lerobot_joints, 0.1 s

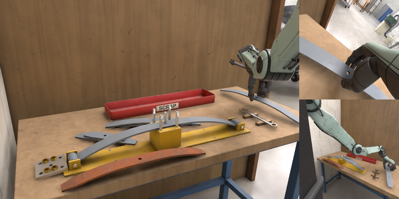R joints 61 43 49 -32 -72 62, 359 -682 57, 0 0 -100, -46 -89 0, 39, tips 19 27 149, 31 85 150, 9 85 150, -14 52 67. Torso joints 734. Base. Camera 86 653 516, 53 -77 -35, -82 -57 0
{"j1.pos": 60.5, "j2.pos": 42.8, "j3.pos": 48.5, "j4.pos": -32.1, "j5.pos": -71.9, "j6.pos": 61.7, "grip.pos": 34, "thumb_x.pos": 19.5, "thumb_y.pos": 27.0, "thumb_z.pos": 148.5, "index_x.pos": 31.0, "index_y.pos": 85.1, "index_z.pos": 149.9, "middle_x.pos": 8.8, "middle_y.pos": 85.3, "middle_z.pos": 149.8, "ring_x.pos": -13.6, "ring_y.pos": 52.1, "ring_z.pos": 67.3, "t1.pos": 734.3, "forward.pos": 0.0, "left.pos": 0.0, "turn_left.pos": 0.0}

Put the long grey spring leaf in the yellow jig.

{"j1.pos": 60.5, "j2.pos": 42.6, "j3.pos": 52.1, "j4.pos": -31.6, "j5.pos": -74.7, "j6.pos": 59.9, "grip.pos": 21, "thumb_x.pos": 22.5, "thumb_y.pos": 56.1, "thumb_z.pos": 140.2, "index_x.pos": 28.8, "index_y.pos": 71.0, "index_z.pos": 146.0, "middle_x.pos": 7.9, "middle_y.pos": 69.6, "middle_z.pos": 144.3, "ring_x.pos": -13.6, "ring_y.pos": 52.2, "ring_z.pos": 67.3, "t1.pos": 734.7, "forward.pos": 0.1, "left.pos": 0.0, "turn_left.pos": 0.0}
